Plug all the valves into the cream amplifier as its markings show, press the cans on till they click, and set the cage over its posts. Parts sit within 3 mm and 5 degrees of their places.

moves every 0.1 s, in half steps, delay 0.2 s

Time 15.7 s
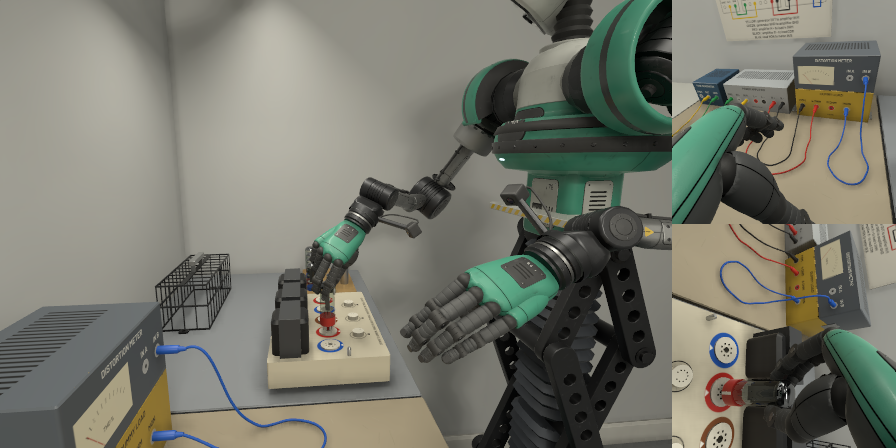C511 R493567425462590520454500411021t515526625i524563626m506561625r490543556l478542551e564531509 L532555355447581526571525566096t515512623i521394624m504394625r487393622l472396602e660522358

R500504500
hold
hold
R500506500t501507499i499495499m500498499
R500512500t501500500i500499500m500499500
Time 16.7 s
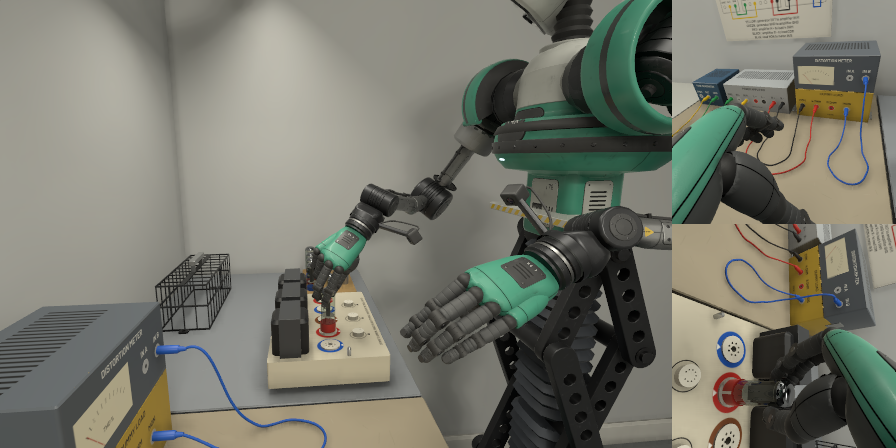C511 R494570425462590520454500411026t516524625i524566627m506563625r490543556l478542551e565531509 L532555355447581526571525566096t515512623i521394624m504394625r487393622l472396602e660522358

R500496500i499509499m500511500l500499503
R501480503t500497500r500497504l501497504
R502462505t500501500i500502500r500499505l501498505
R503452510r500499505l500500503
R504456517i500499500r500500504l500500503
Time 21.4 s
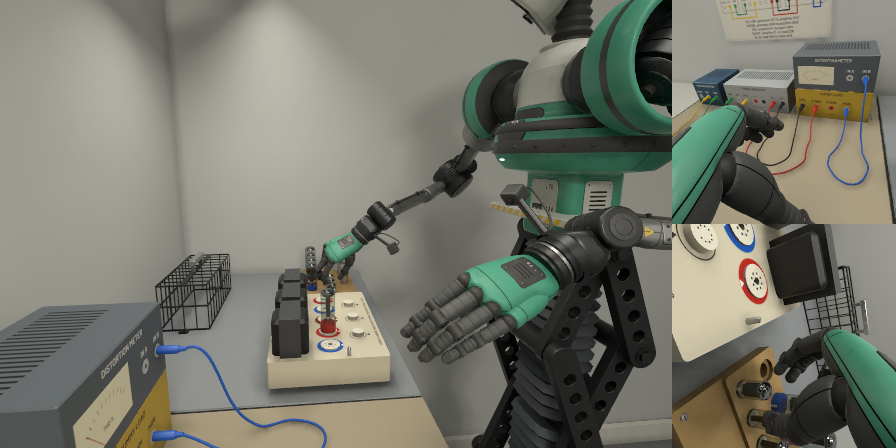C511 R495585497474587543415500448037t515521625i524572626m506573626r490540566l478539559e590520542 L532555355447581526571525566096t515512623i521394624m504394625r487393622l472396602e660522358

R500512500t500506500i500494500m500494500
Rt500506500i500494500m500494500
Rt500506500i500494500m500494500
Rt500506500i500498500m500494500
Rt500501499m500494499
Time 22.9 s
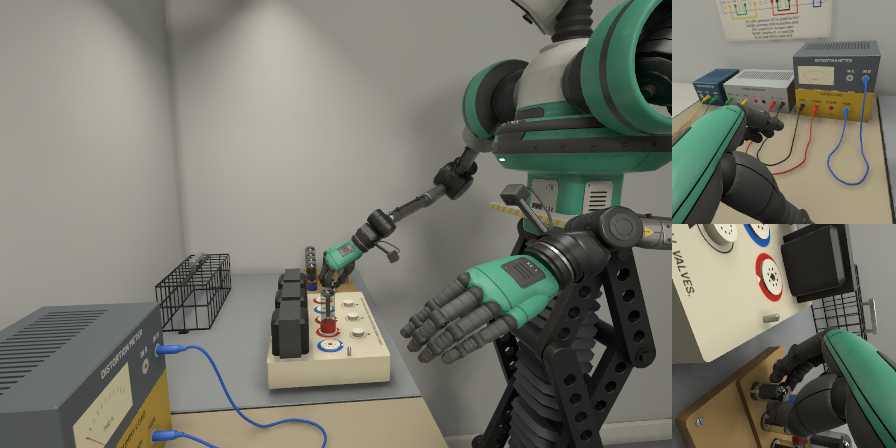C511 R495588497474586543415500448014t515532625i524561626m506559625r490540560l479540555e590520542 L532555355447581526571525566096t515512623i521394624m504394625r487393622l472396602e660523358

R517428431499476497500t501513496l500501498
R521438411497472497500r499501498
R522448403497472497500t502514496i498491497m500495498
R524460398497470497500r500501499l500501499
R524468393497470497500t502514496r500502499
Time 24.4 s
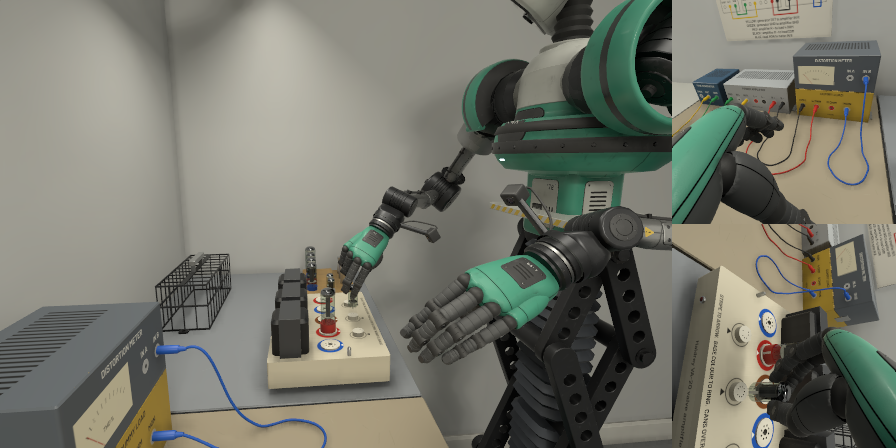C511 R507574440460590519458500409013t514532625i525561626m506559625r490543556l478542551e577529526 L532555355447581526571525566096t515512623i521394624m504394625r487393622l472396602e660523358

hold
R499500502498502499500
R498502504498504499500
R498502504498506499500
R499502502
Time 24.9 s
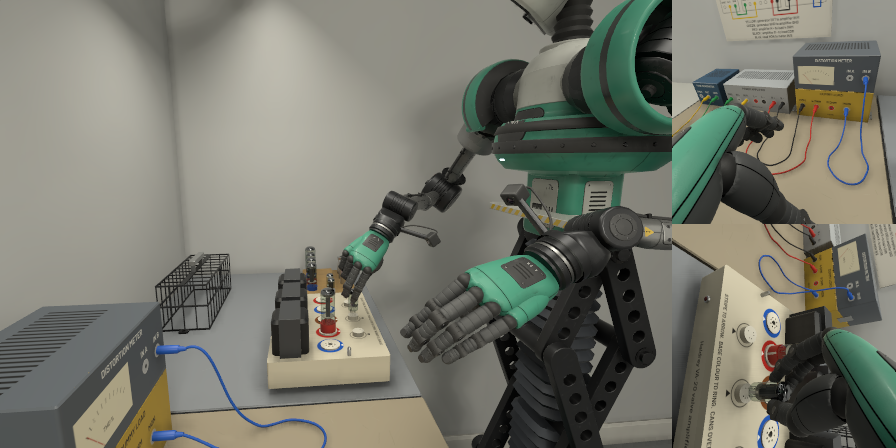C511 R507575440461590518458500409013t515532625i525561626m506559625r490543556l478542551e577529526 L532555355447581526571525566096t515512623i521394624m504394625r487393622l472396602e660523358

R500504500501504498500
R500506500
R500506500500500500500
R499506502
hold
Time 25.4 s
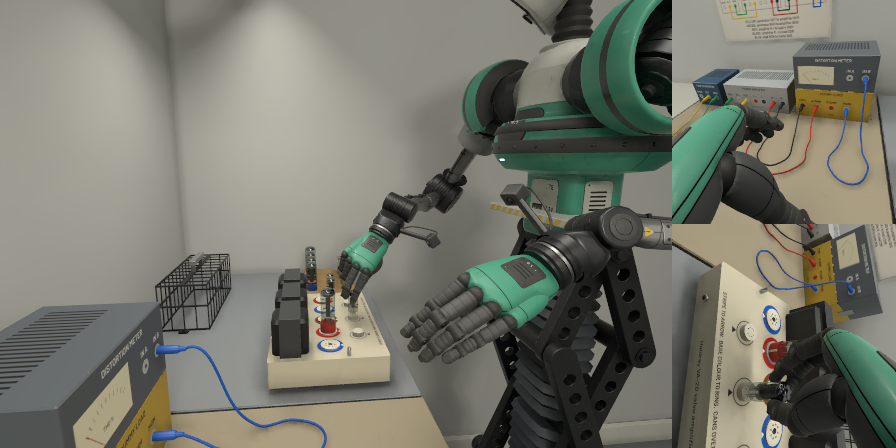C511 R507576440462590519455500411013t515532625i525561626m506559625r490543556l478542551e578530526 L532555355447581526571525566096t515512623i521394624m504394625r487393622l472396602e660523358

R500502500t503515495i497489496m500495498
hold
hold
hold
R500502500t501508498i499494498m500498499
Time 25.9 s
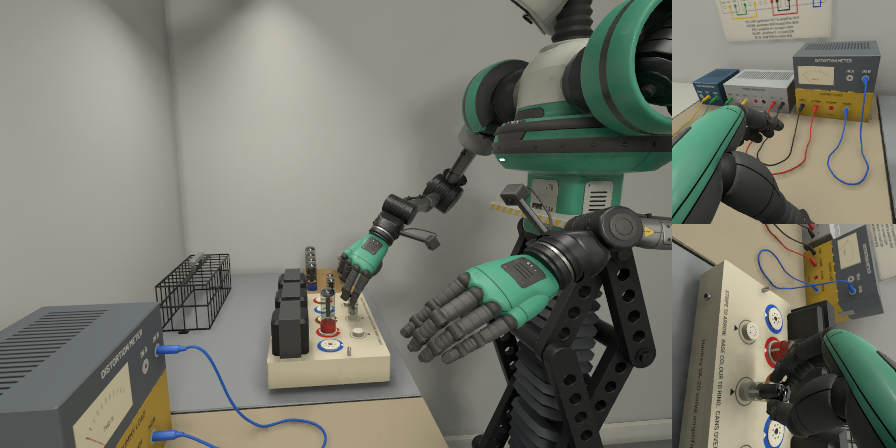C511 R507577441462590519455499411013t515532624i524561626m506559625r490543556l478542551e578530526 L532555355447581526571525566096t515512623i521394624m504394625r487393622l472396602e660523358

R500506500t500501500i501500500m500500501
Rt500499500i500501500m500501500
Rt500499500i500501500m500502500
Rt500498500i499502500
Rt500498500i500503500m500503500
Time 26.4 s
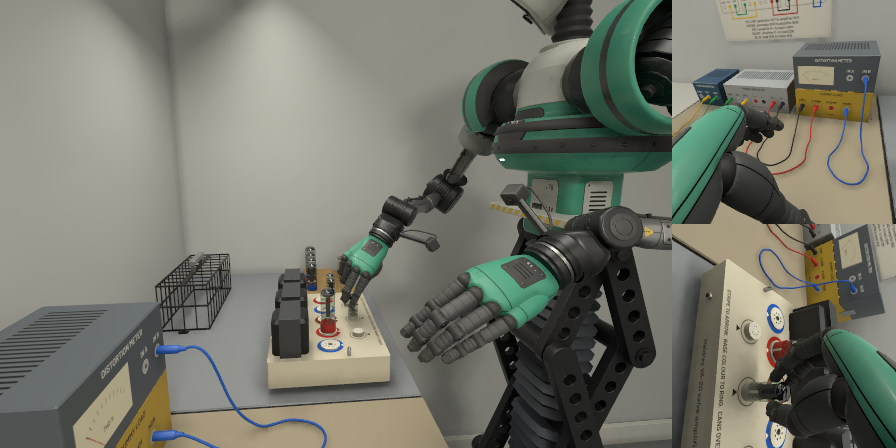C511 R507578441462590519455499411017t515530625i525563626m506560625r490543556l478542551e578530526 L532555355447581526571525566096t515512623i521394624m504394625r487393622l472396602e660523358

Rt500493500i500507500m500509500r500498504l501498502
R500496500r500499503l501497503
R501482503m500506500r500498507l500498505
R500468504r500499505l500500504
R501460507r500500504l500500503
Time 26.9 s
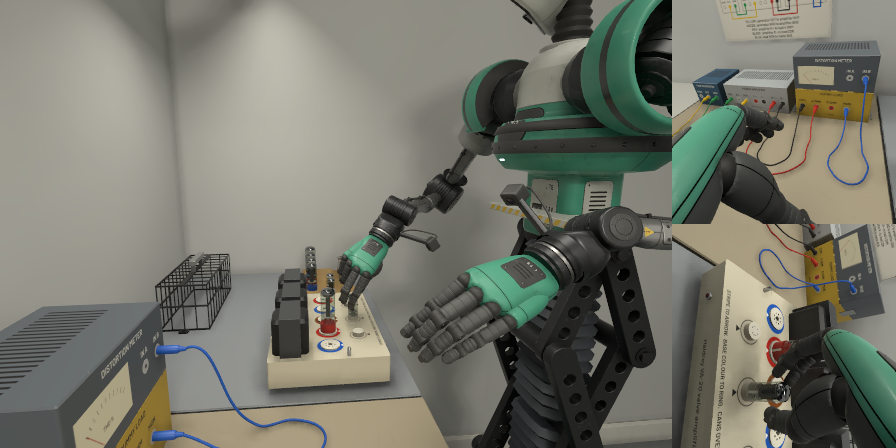C511 R507576441462590519455500411032t515523625i524571626m506570625r490541560l479539555e578530526 L532555355447581526571525566096t515512623i521394624m504394625r487393622l472396602e660523358

R504462512r500500502
R505476524r500500502l500500502
R506490533
R505502526l501500502
R502510512r500499501
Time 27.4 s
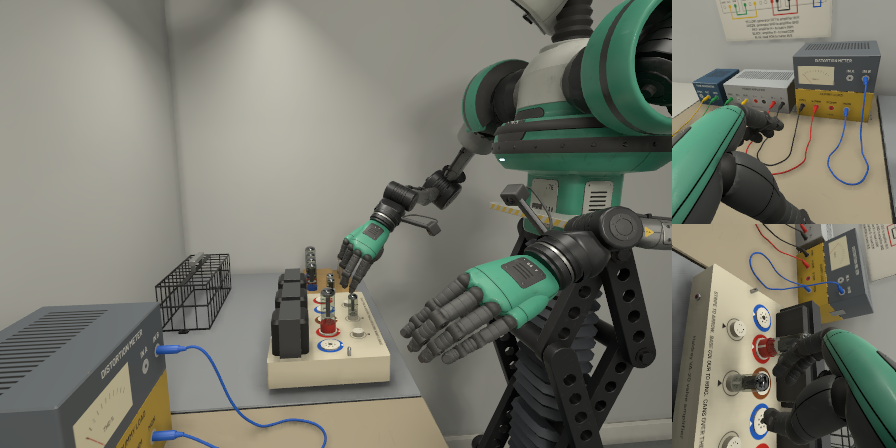C511 R508569445461590519455499411033t515523625i524571626m506570625r490541565l478539559e578526531 L532555355447581526571525566096t515512623i521394624m504394625r487393622l472396602e660523358

R502516501
R503522497
R503526499i499500500
R502532501i500502500
R502530505
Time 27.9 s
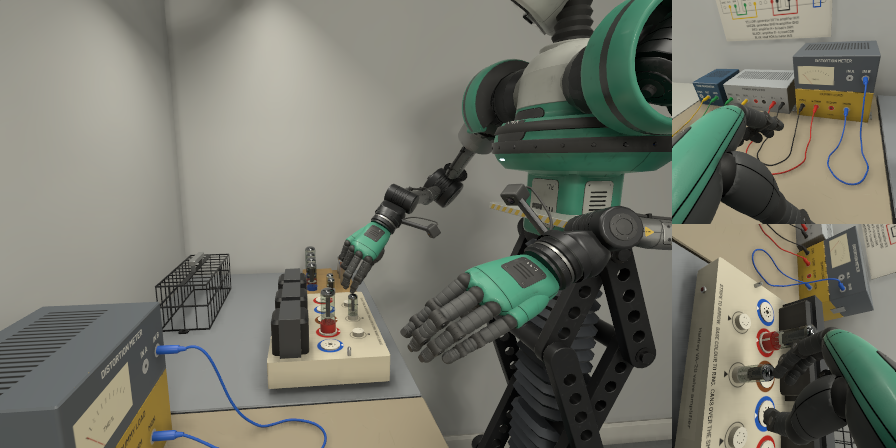C511 R509571446460590518455498411031t515523625i523567625m506570625r490540566l479539560e580526532 L532555355447581526571525566096t515512623i521394624m504394625r487393622l472396602e660523358

R501528507i502506502
Ri502506502
Ri503507502
hold
R501518507t500495500i504514502m500505500
R501506507t500493500i505518502m500507500
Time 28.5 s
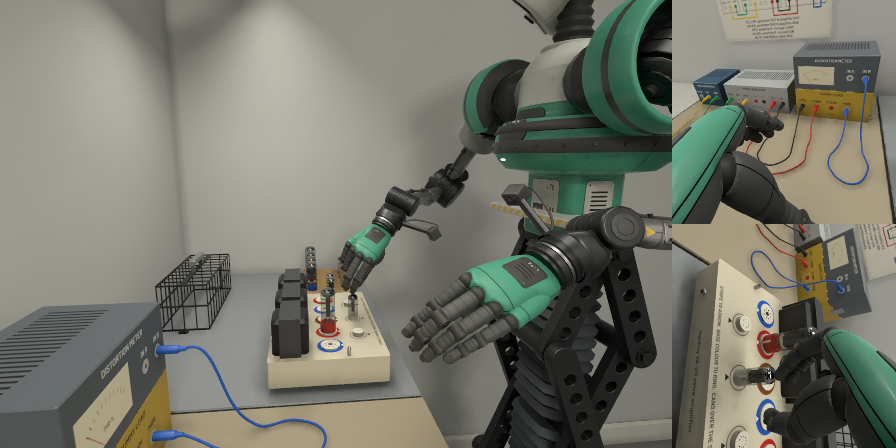C511 R509572445460590517455496411031t515523625i522567624m506570625r490540566l479539560e580526532 L532555355447581526571525566096t515512623i521394624m504394625r487393622l472396602e660523358

R498490516i505518502
R490468535505502498500i505516501
R481458563504504502500i499500500
R476472592503506503500i497493500
R475492611503506503500i497492500
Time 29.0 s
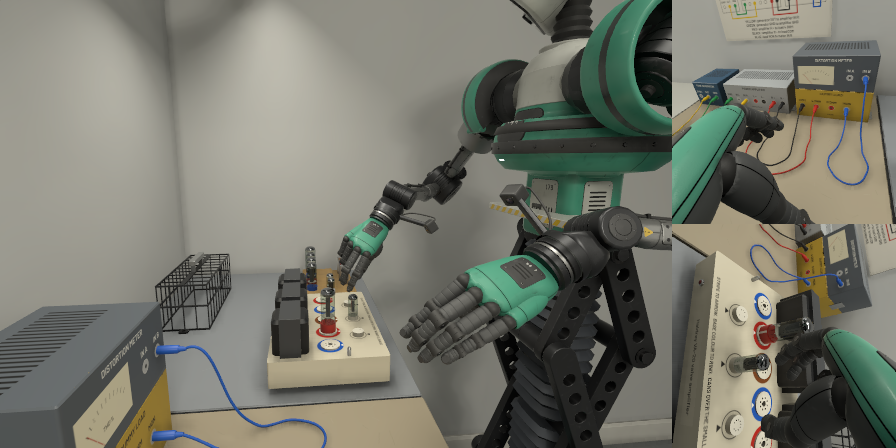C511 R508568451461590519454499411051t514516625i527587626m506577625r490540566l479539560e580524534 L532555355447581526571525566096t515512623i521394624m504394625r487393622l472396602e660523358

R472500618503506503500
R470508617503506503500
R469512615503508503500
R469520613503508503500
R472526612503506503500
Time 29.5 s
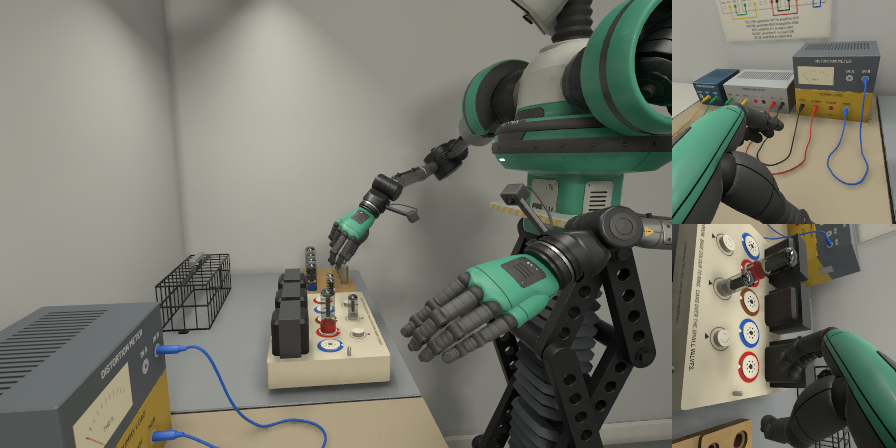C511 R500567482460588524449500414047t514516625i524578626m506577625r490540566l479539560e585503552 L532555355447581526571525566096t515512623i521394624m504394625r487393622l472396602e660523358

R475540604503506503500
R478556591503506503500
R484558565501506503500
R491546533
R497528507
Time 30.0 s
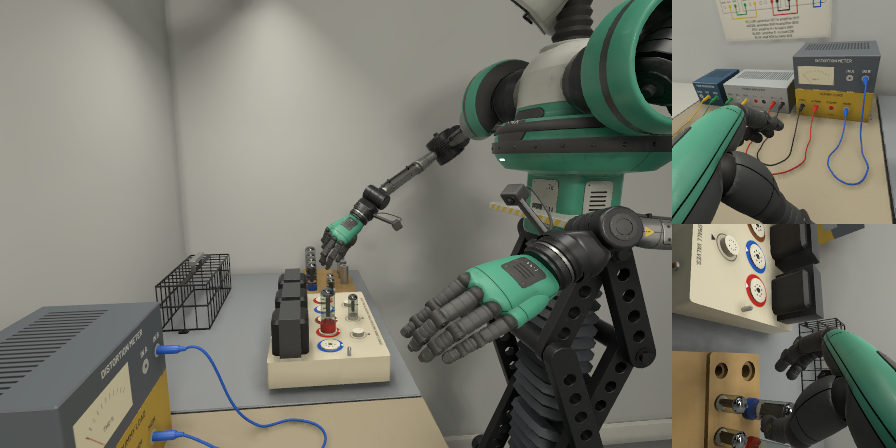C511 R494577506459587527445500417047t514516625i524578626m506577625r490540566l479539560e587495556 L532555355447581526571525566096t515512623i521394624m504394625r487393622l472396602e660523358

R501512498502500501500
hold
hold
hold
R499512502t501503500i500496500m500497500
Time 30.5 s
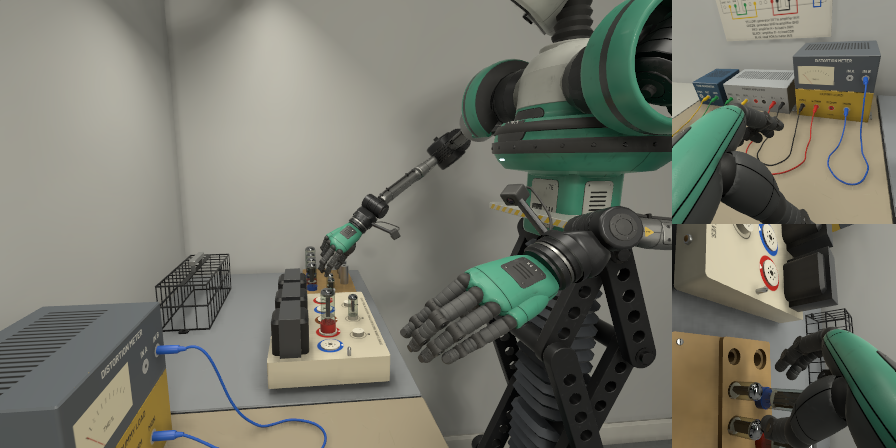C511 R494581507458586528444500417047t514516625i524578626m506577625r490540566l479539560e587498555 L532555355447581526571525566096t515512623i521394624m504394625r487393622l472396602e660523358

R499526502t501505500i500494500m500495500
R499538502t500505500i500493500m500495500
R498538499t500505500i500493500m500495500
R500532500t500505500i500493500m500495500
R500524500t500505500i500493500m500495500
R500514500t500505500i500493500m500495500
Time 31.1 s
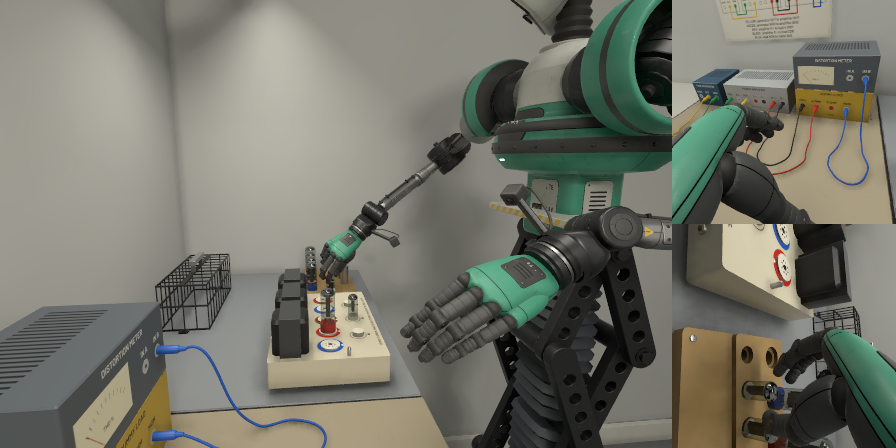C511 R494588507458587528444500417033t515522625i524569626m506571625r490540566l479539560e587503552 L532555355447581526571525566096t515512623i521394624m504394625r487393622l472396602e660523358

Rt500506500i500493500m500495500
Rt500506500i500493500m500495500
Rt500506500m500495500
Rt500500499i499498499m500495500
Rt500500499m500495500
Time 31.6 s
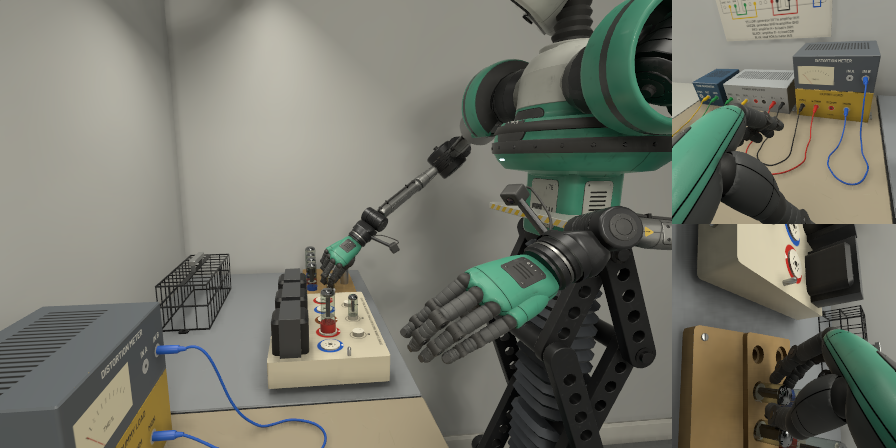C511 R494591507458587528444500417018t515529625i524561627m506563626r490540566l479539560e587505552 L532555355447581526571525566096t515512623i521394624m504394625r487393622l472396602e660523358

hold
Rt500510498i500493498m500499499r500500499l500500499
Rt501516497i499491498m500498498r500500497l500500498
R502498501t501519495i498489497m500495497l501500497
R502490501m500494497r500500497
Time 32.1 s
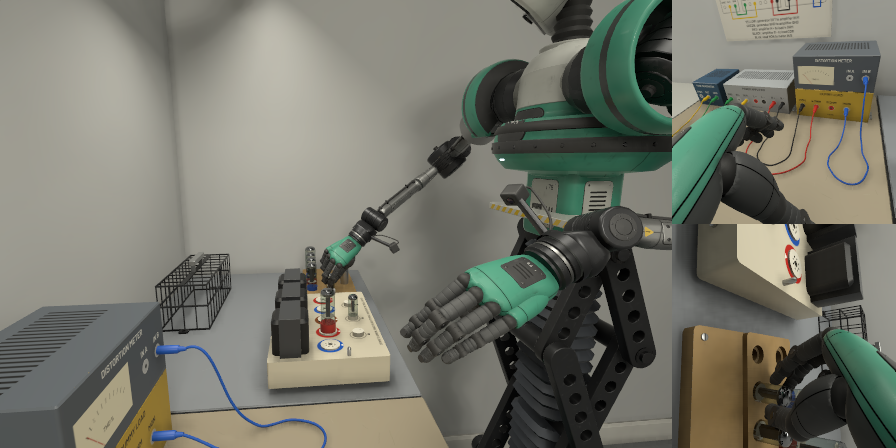C511 R494591507458587528444500417015t515529625i524560626m506559626r490540566l479539559e587505552 L532555355447581526571525566096t515512623i521394624m504394625r487393622l472396602e660523358

R500480500i498488496m500493497r500500497l501500497
R499462497500506500500r500500497
R501448492498512499500r500500497l500500498
R505442472499522497500t503516496r500500497l500500498e509496504
R509444452499530497500
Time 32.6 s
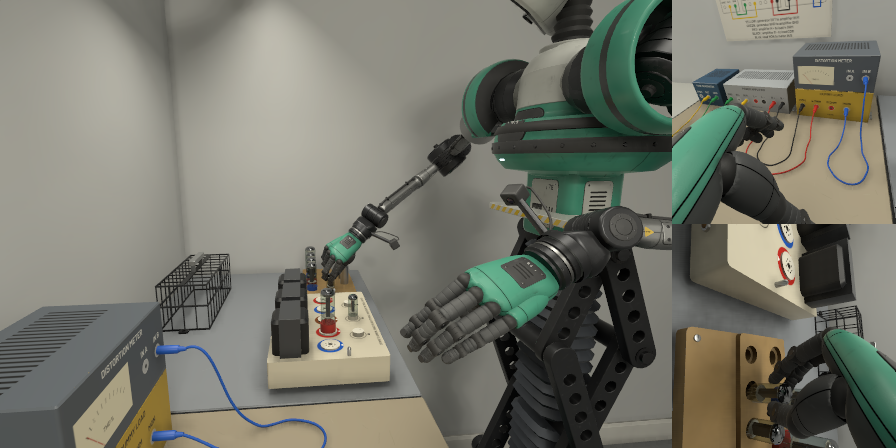C511 R494585507459587529442500418014t514531624i525560626m507559625r490540561l479539555e588502554 L532555355447581526571525566096t515512623i521394624m504394625r487393622l472396602e660523358

R513452436498536499500t504516495r500501498l500501498
R515462431498538499500
R515470426497538497500
R514476424497536497500t504516495r499501499l500501499
R514480422499536497500
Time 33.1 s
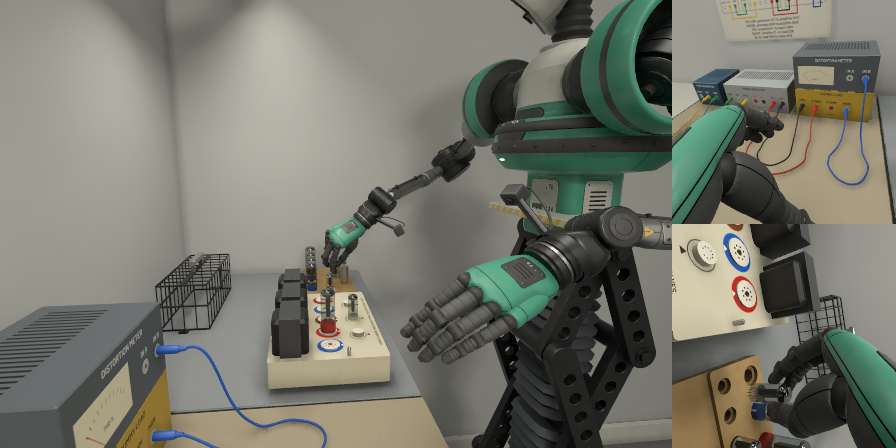C511 R497574494469588537422499437014t514531625i525559626m507559625r491540558l479540552e591514546 L532555355447581526571525566096t515512623i521394624m504394625r487393622l472396602e660523358

R515484420499536497500
R515488420498536499500t504516495r500502499l500501499
R516492422498536499500
R516496422499536497500
R516502424499536497500
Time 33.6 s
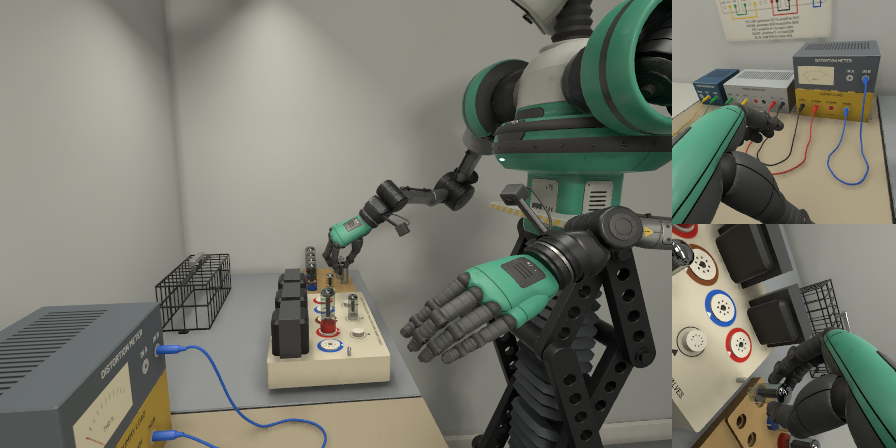C511 R501569474483589542406499465014t514531625i525559626m507559625r490542556l478541551e587533524 L532555355447581526571525566096t515512623i521394624m504394625r487393622l472396602e660523358

R514516439499528497500
R511526457498520499500
R505526478498510499500
R500518494500504500500
R499510502t505516495i497488496
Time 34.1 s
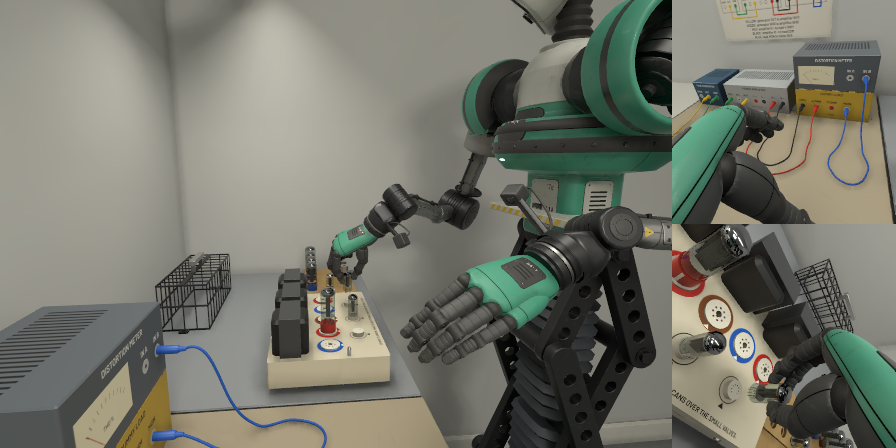C511 R505572460495590543401500488014t515530625i525559626m507559625r490543556l478542551e584539508 L532555354447581526571525566096t515512623i521394624m504394625r487393622l472396602e660523358

hold
hold
hold
R501500498500504500500
R501502498502506501500
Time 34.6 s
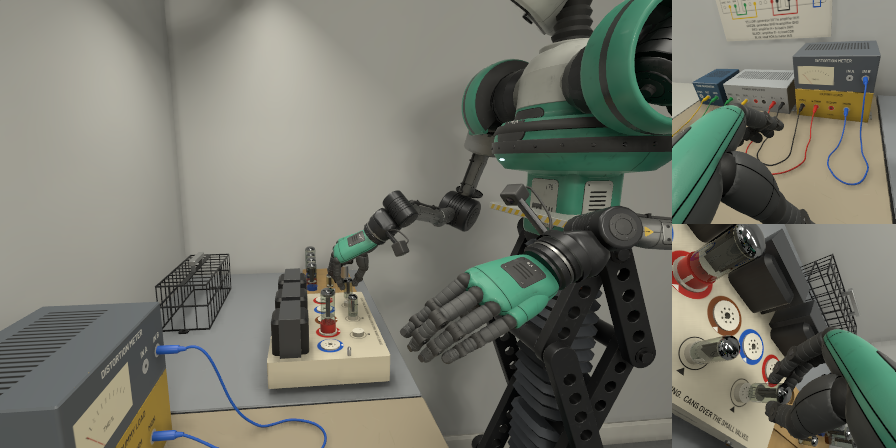C511 R505575459495590544400500490014t516530625i525560627m507558625r490543556l478542551e585540506 L532555355447581526571525566096t515512623i521394624m504394625r487393622l472396602e660522358

R501502498502508501500
R501502498503508499500e492500493
R500504500
R500506500
R500506500
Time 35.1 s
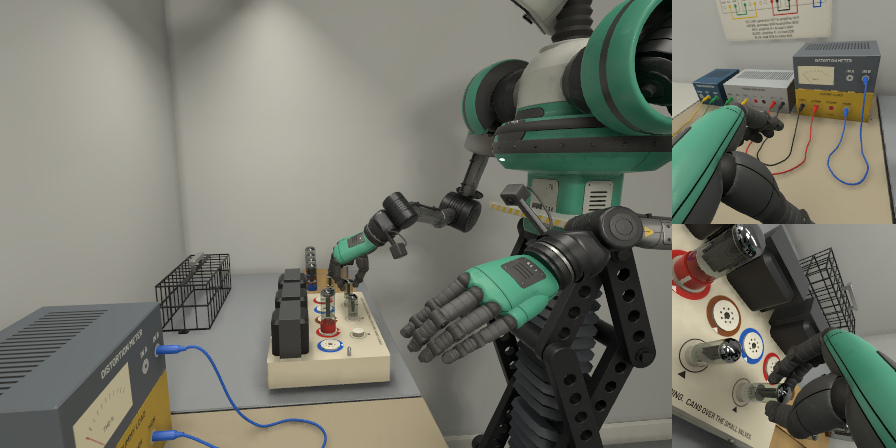C511 R505575458498589545400500495014t516530625i525560627m507558625r490543556l478542551e584540504 L532555355447581526571525566096t515512623i521394624m504394625r487393622l472396602e660522358

R500506500
hold
hold
hold
R500502500t502508498i498494498m500497499
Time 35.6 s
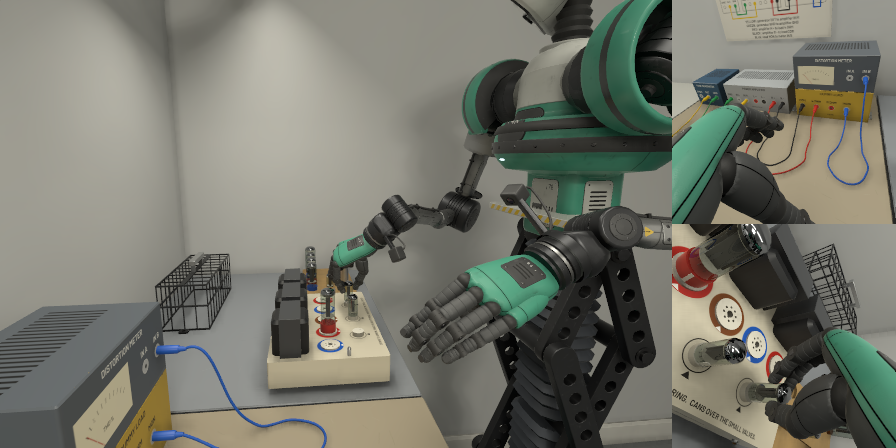C511 R505576459498589545400500496014t516530625i525560627m507558625r490543556l478542551e584540504 L532555355447581526571525566096t515512623i521394624m504394625r487393622l472396602e660522358

R500506500t501500500i500499500m500499500
Rt500499500i500501500m500501500
Rt500499500i500502500m500502500
Rt500499500i500502500m500503500
Rt500498500i500503500m500503500
Rt500493500i499510499m500509500r500500503l500499503
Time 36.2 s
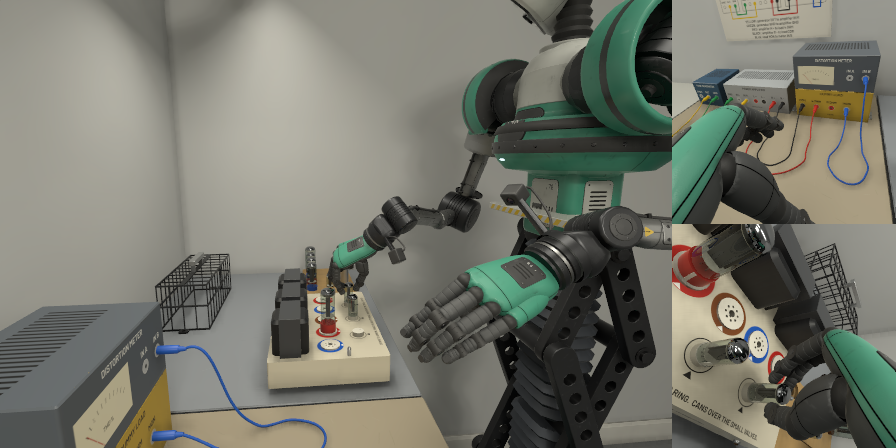C511 R505577459498589545400500496018t516528625i525562627m507560625r490543556l478542551e584540504 L532555355447581526571525566096t515512623i521394624m504394625r487393622l472396602e660522358

R500496500t499494500i499509499m500509500r500499504
R502482501t499497500i499505499r500498507l501498506
R504466502
R507458503r500501503l500500503
R513462505t500501500r500500502l500500502
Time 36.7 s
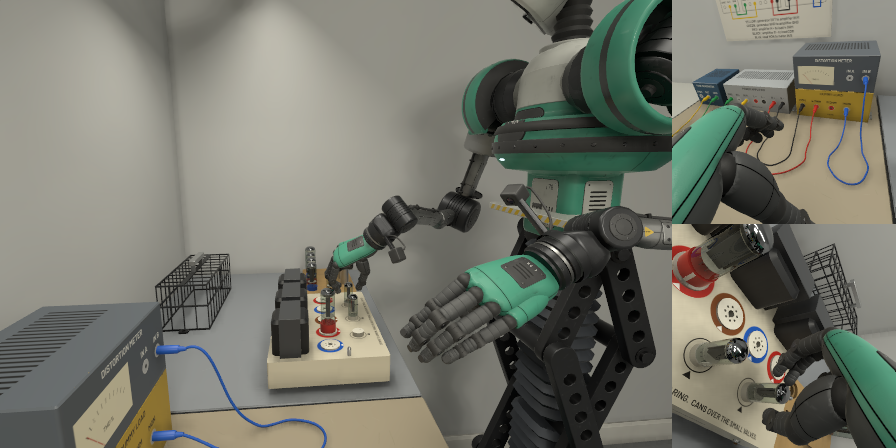C511 R505576458498589545400500496033t515522625i524571626m507570625r490541561l478540555e584540504 L532555355447581526571525566096t515512623i521394624m504394625r487393622l472396602e660522358

R524476510
R533490514
R526502511r500499501l500500501
R512510503
R501518498r500500501
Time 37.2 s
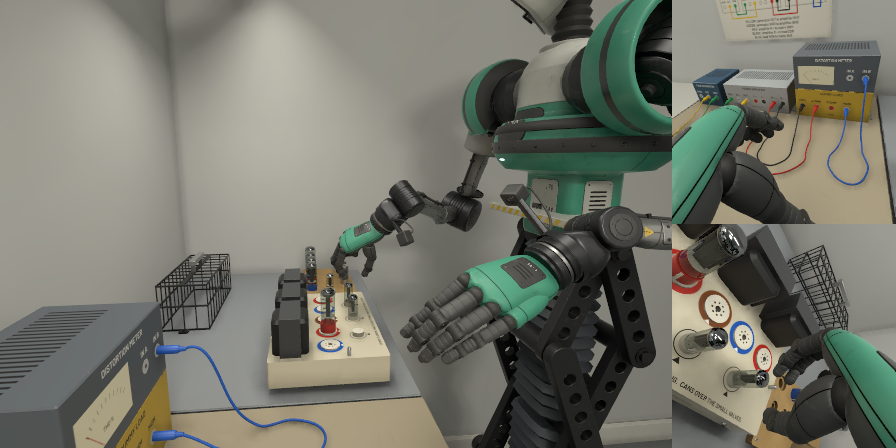C511 R511569460498589545400500496033t515523625i524571626m507570625r490541565l478539559e587540507 L532555355447581526571525566096t515512623i521394624m504394625r487393622l472396602e660522358

R499522497
R499526497
R502530501
R503530503i502505502
Ri502506502
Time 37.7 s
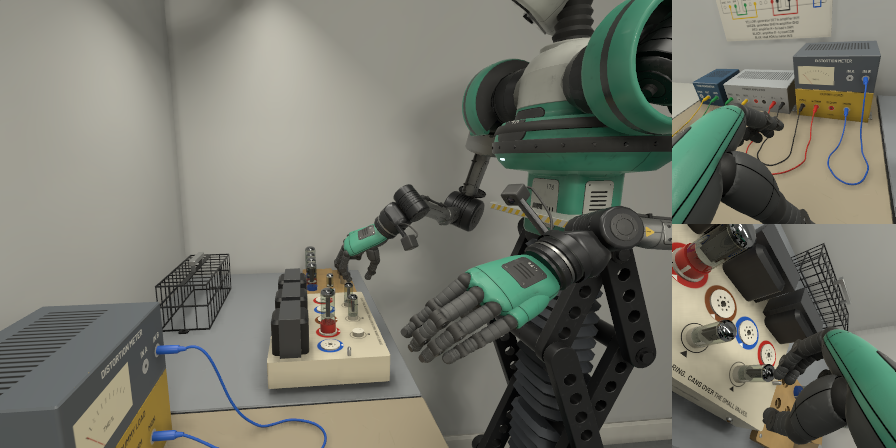C511 R511571460496589545400498496030t515523625i522566624m507570625r490540566l478540559e587540507 L532555354447581526571525566096t515512623i521394624m504394625r487393622l472396602e660522358

Ri503507503
R506526502i503508503
Ri504509503
R506520502t500495500i505515502m500505500
R503510503t500490500i506522502m500511500
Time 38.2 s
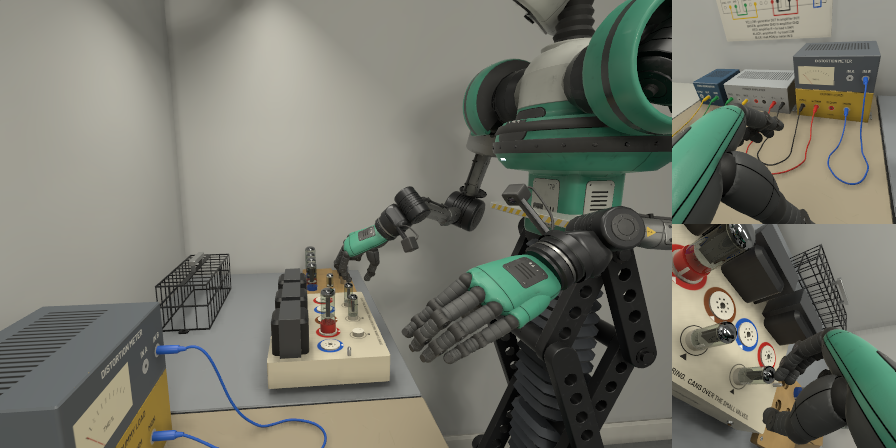C511 R510571460495589545400497496030t515523625i521566624m507570625r490540566l478540559e588540507 L532555355447581526571525566096t515512623i521394624m504394625r487393622l472396602e660522358

R495492511502498494500t500490500i507525501
R483470526502494494500i506524500
R468458547503492499500i500503499e480484539
R454468570503486499500i496492500
R445484588502484501500i496490500
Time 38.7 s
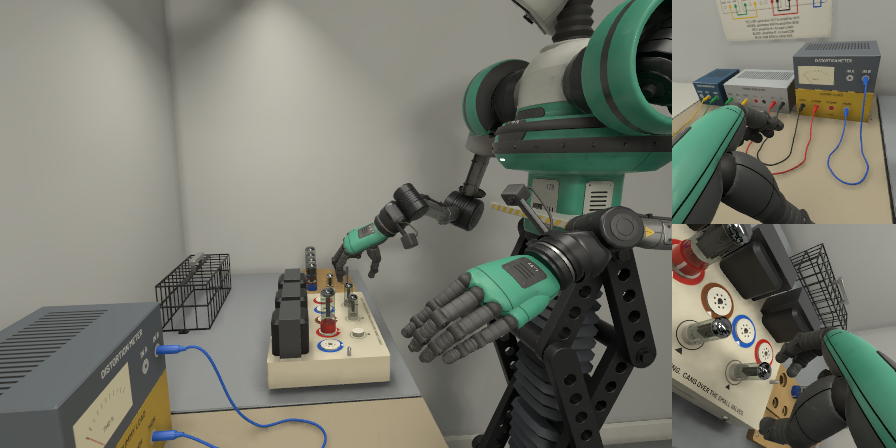C511 R509568463497589545400499494059t515513625i528593625m507581625r490540566l478540559e586539511 L532555355447581526571525566096t515512623i521394624m504394625r487393622l472396602e660523358

R443492593502482501500
R443496593502484501500
R441500593504484502500i500499500
R441504593504482502500
R441506593502482501500
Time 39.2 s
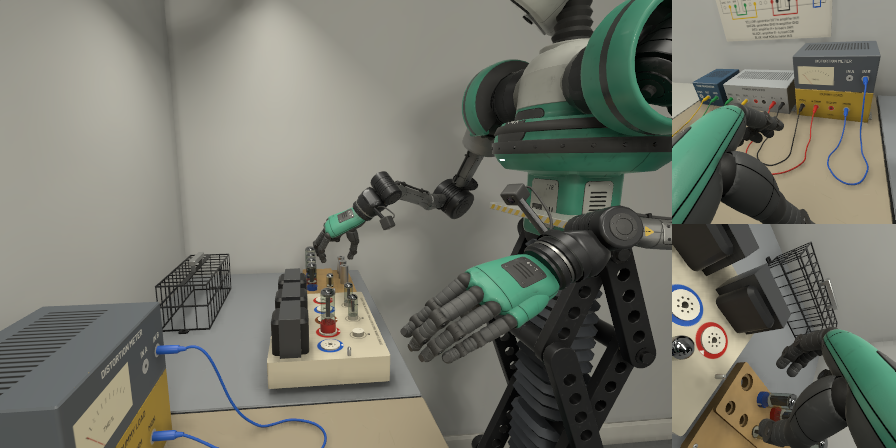C511 R497564483491588546402500481055t515512625i524582625m507581625r490540566l478540559e585532525 L532555355447581526571525566096t515512623i521394624m504394625r487393622l472396602e660523358

R444510591502484501500
R446516586502484501500
R458522565501486503500
R478524534
R494520509
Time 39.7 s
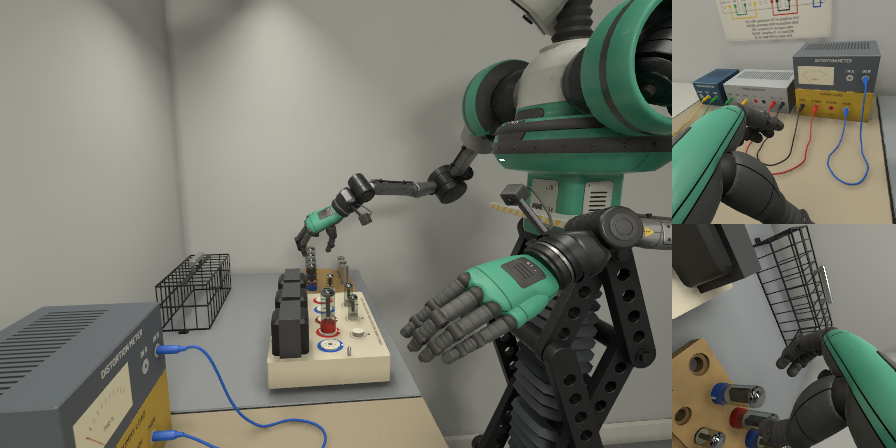C511 R481567508483587547406501466055t515512625i524582625m507581625r490540566l478540559e584521539 L532555355447581526571525566096t515512623i521394624m504394625r487393622l472396602e660523358

hold
R502502501502500501500
hold
R500500500
R500502500t500501500i500497500m500497500
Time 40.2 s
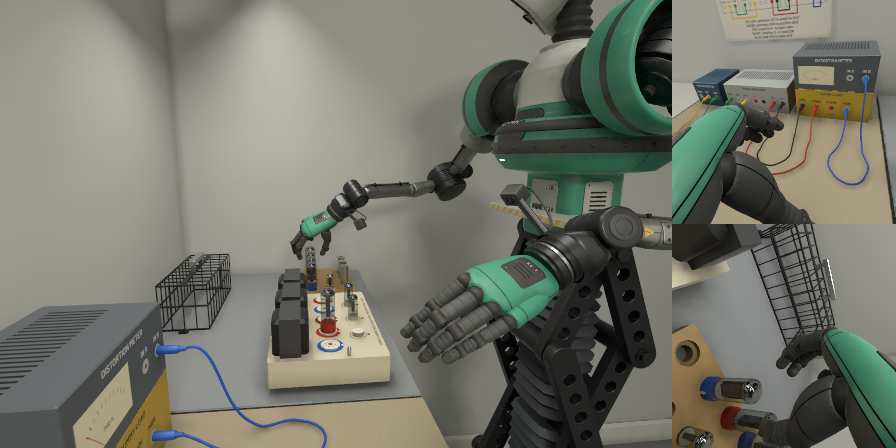C511 R479570511481586547407500464055t515512625i524582625m507581625r490540566l478540559e584522539 L532555355447581526571525566096t515512623i521394624m504394625r487393622l472396602e660523358

R500516500t500504500i500495500m500495500
R502530501i500495500m500495500
R503542499t500504500i500495500m500495500
R500542500t500504500i500495500m500495500
R500538500t500505500i500495500m500495500
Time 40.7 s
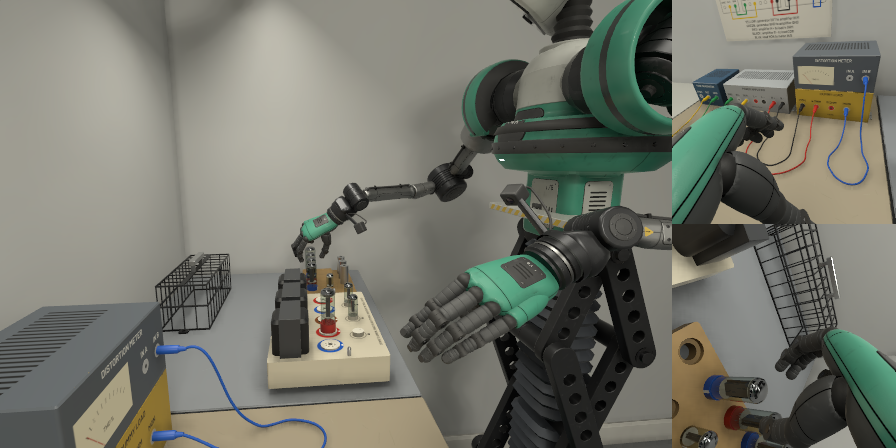C511 R479573511482586547407500464047t515515625i524577625m507577625r490540566l478540559e585522538 L532555355447581526571525566096t515512623i521394624m504394625r487393622l472396602e660523358

R500528500t500505500i500495500m500495500
R503516499t500505500i500495500m500495500
Rt500506500i500495500m500494500
Rt500506500i500495500m500494500
Rt500506500i500495500m500494500
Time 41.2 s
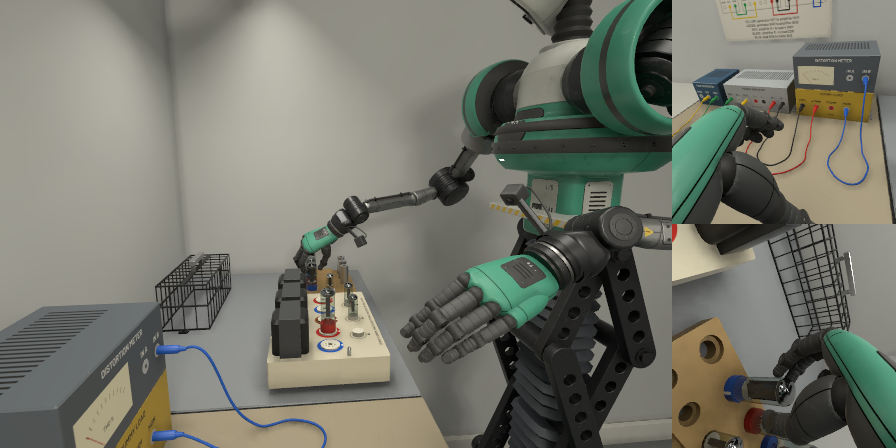C511 R479581511482586547407500464031t515522625i524569625m507568626r490540566l478540559e585525535 L532555355447581526571525566096t515512623i521394624m504394625r487393622l472396602e660523358

Rt500507500i500497500m500494500
Rt500503499m500499499
Rt500509497i499496499m499497498r500500499
Rt501515496i499493498m499494497r500500497l501500498
Rt501518495i499491497m499492497
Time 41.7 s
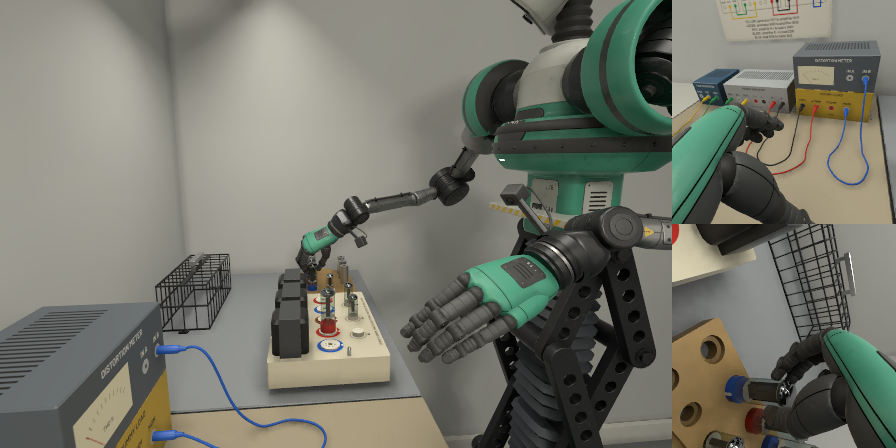C511 R479581511481586547407500464023t515526625i524566626m507563626r490540566l478540559e585525535 L532555355447581526571525566096t515512623i521394624m504394625r487393622l472396602e660523358

R500498500m500492497r500500497l501501497
R500490500i498490497m500492497r500500497
R498480499t502517495r500500497l500500498
R498460499r500500497l500500498
R502442496498498499500
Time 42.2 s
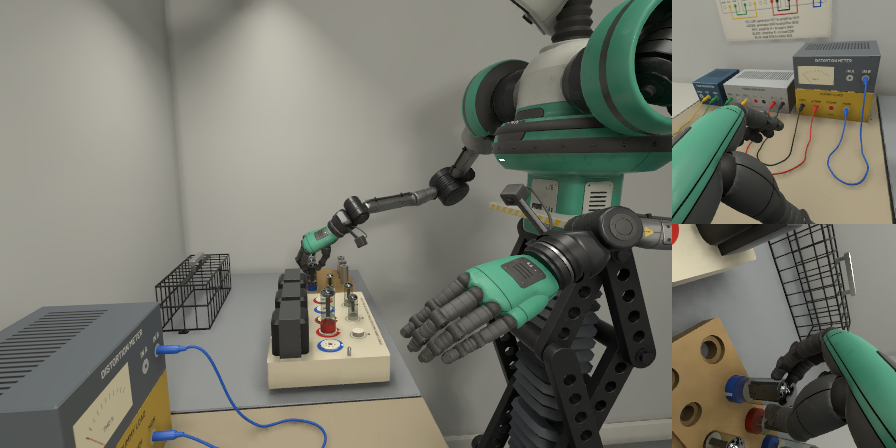C511 R479580511481586547407500464021t515528625i524565625m506562625r490540561l479540556e585525536 L532555355447581526571525566096t515512623i521394624m504394625r487393622l472396602e660523358

R505420483498490499500r500501497l500501498e490468530
R508410464499484497500
R513414442499482497500l500501498
R516428422497484497500r499501498l500501498
R520446407496484498500
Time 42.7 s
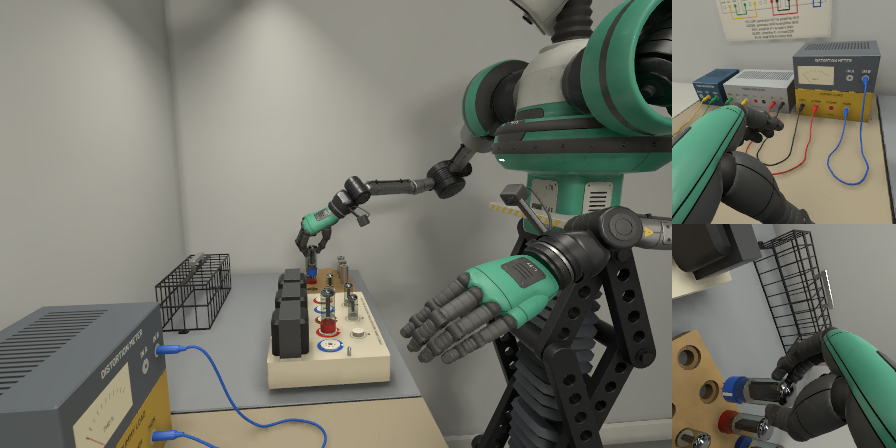C511 R480565507479587545409500458021t515528625i524565625m506562625r490541558l479541553e584519541 L532555355447581526571525566096t515512623i521394624m504394625r487393622l472396602e660523358

R522458399496482498500
R522472397496482498500
R524482393497482497500
R525494391497482497500
R524504393496482498500
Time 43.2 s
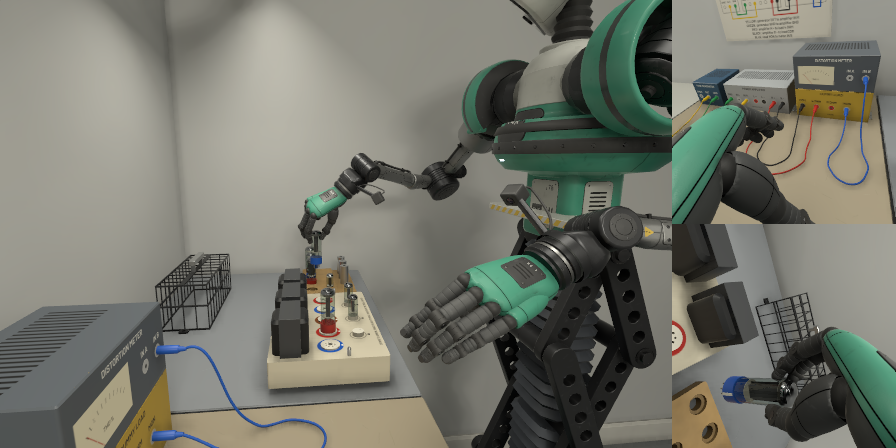C511 R485552481474588539417500444021t515528625i523565625m506562625r490542556l478542551e576523534 L532555355447581526571525566096t515512623i521394624m504394625r487393622l472396602e660523358

R522518397496482498500
R519532404496482498500
R516548429498486499500
R510556459498490499500
R506546485
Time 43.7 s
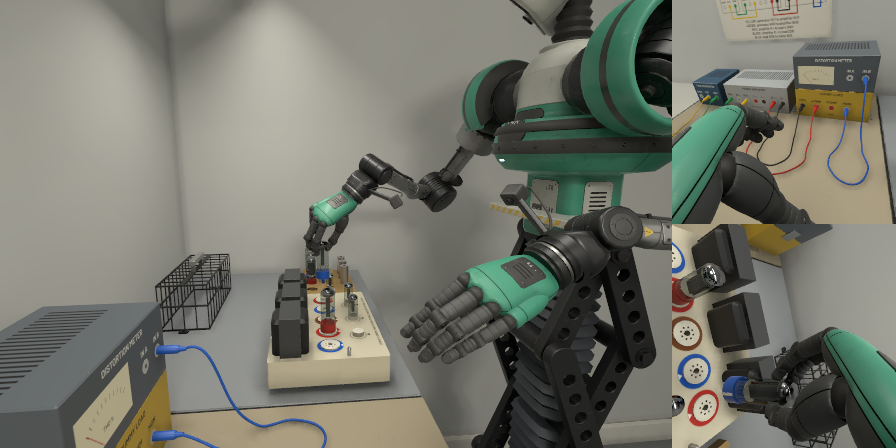C511 R490556456470590532427500432021t515528625i523565625m506562625r490542556l478542551e572530522 L532555355447581526571525566096t515512623i521394624m504394625r487393622l472396602e660523358

R502526496
R500510500
hold
hold
hold
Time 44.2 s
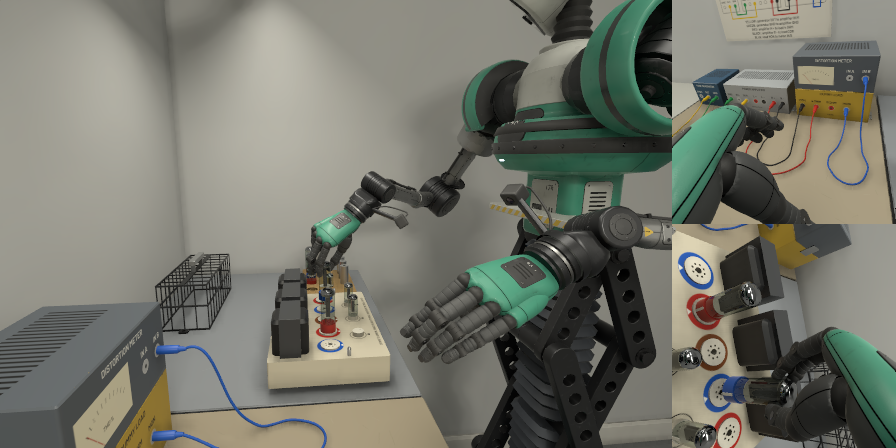C511 R491564452469590531429500430021t515528625i523565625m506562625r490542556l478542551e574531521 L532555355447581526571525566096t515512623i521394624m504394625r487393622l472396602e660523358

R499500502502500501500
R499502502504498502500
R499504502503498503500
R499506502505498504500
R499506502506498502500
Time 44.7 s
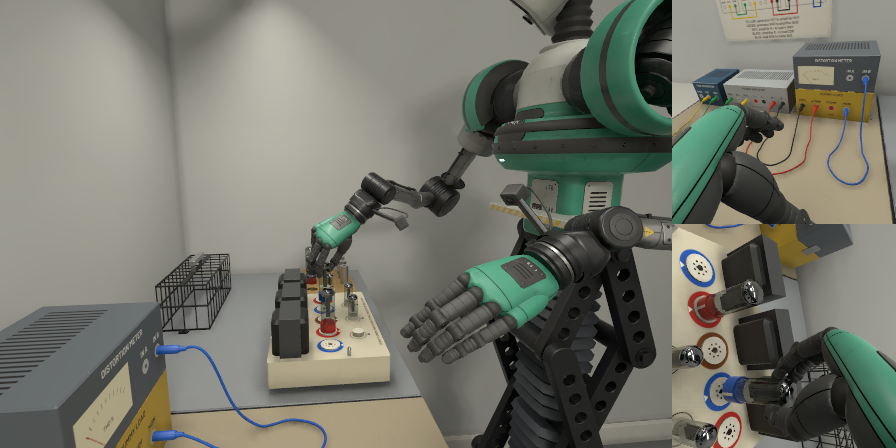C511 R491565452468589532430500429021t515528625i523565625m506562625r490542556l478542551e574531521 L532555355447581526571525566096t515512623i521394624m504394625r487393622l472396602e660523358

R497504501504498502500
R498504499502498501500
R500506500
R500508500
R500508500
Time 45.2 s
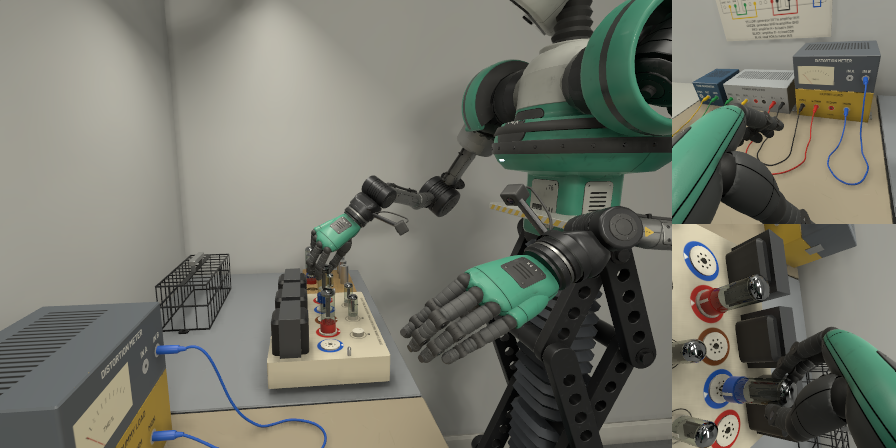C511 R490566453466588534431502428021t515528625i523565625m506562625r490542556l478542551e574531521 L532555355447581526571525566096t515512623i521394624m504394625r487393622l472396602e660523358

R500508500
R502506501
R502504501
hold
hold
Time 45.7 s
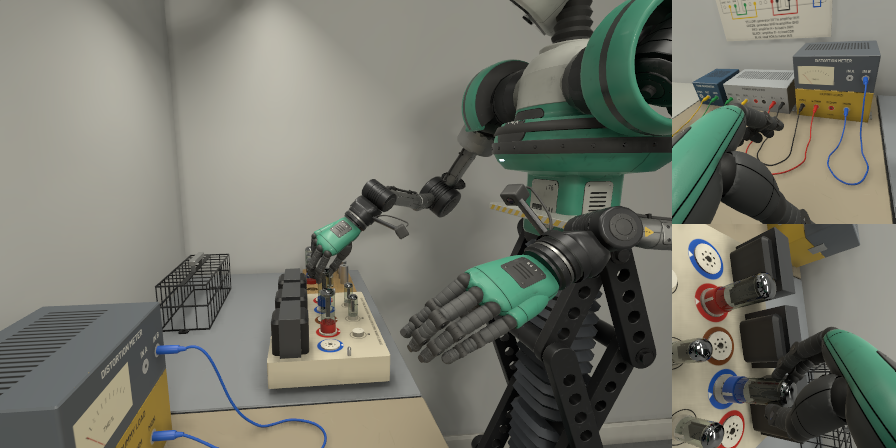C511 R491568453466588534431502428021t515528625i523565625m506562625r490542556l478542551e575531521 L532555355447581526571525566096t515512623i521394624m504394625r487393622l472396602e660523358

R500506500t501509498i500495499m500496499
R500512500t499500500i500499500m500499500
Rt500499500i500501500m500501500
Rt500499500i499502500m500502500
Rt500499500i500502500m500503500
Rt500498500i500503500m500503500
